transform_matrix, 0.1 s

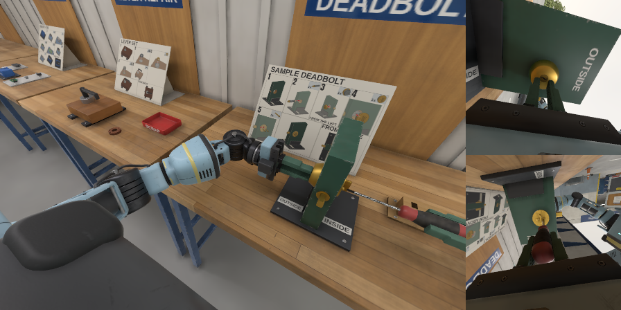R 550 -191 139, 2 100 -1, -100 2 -9, 29. L 557 63 141, -2 -100 0, 0 0 100, 15. Base. Camera 173 46 490, 65 39 -65, 52 -86 0
right matrix: 0.088 -0.996 0.023 0.550 -0.012 0.022 1.000 -0.191 -0.996 -0.088 -0.010 0.139; gripper: 0.029
left matrix: 1.000 0.000 -0.021 0.557 -0.021 0.002 -1.000 0.063 0.000 1.000 0.002 0.141; gripper: 0.015
base: 0.000 0.000 0.000

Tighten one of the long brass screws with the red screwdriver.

right matrix: 0.572 -0.820 0.025 0.550 -0.013 0.022 1.000 -0.192 -0.820 -0.572 0.001 0.139; gripper: 0.000
left matrix: 1.000 0.000 -0.026 0.555 -0.026 0.003 -1.000 0.055 0.000 1.000 0.003 0.141
